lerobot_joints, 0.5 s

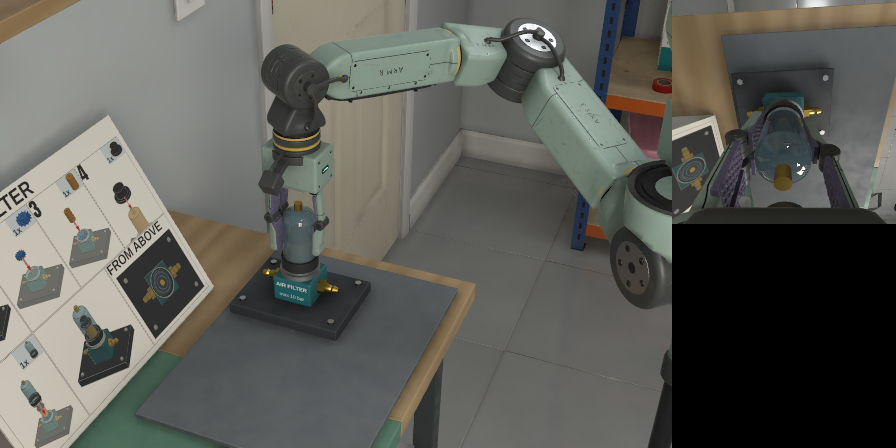R joints 73 112 -81 98 -67 95 -32, 688 -169 123, 0 0 -100, -87 50 0, 45. Torso joints 562. Base. Camera 697 993 890, -4 -84 -54, -100 6 -1
{"j1.pos": 73.0, "j2.pos": 112.0, "j3.pos": -80.9, "j4.pos": 97.9, "j5.pos": -66.9, "j6.pos": 95.1, "j7.pos": -32.2, "grip.pos": 38, "t1.pos": 562.5, "forward.pos": 0.0, "left.pos": 0.0, "turn_left.pos": 0.0}

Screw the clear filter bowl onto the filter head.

{"j1.pos": 72.7, "j2.pos": 111.9, "j3.pos": -81.1, "j4.pos": 97.5, "j5.pos": -67.0, "j6.pos": 95.5, "j7.pos": 30.2, "grip.pos": 29, "t1.pos": 562.6, "forward.pos": 0.0, "left.pos": -0.1, "turn_left.pos": 0.0}
